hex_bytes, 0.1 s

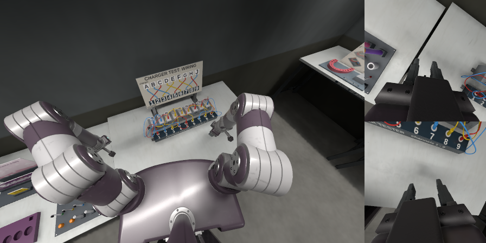R 214 748 389, -4 95 30, 65 -20 73, 56. L -482 727 284, -34 88 32, 69 0 72, 32. Base. Camera 911, 0 85 53, 100 0 0

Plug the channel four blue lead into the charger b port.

76987C7DE7A58289D86717FE8027FC800800800A8E800800800
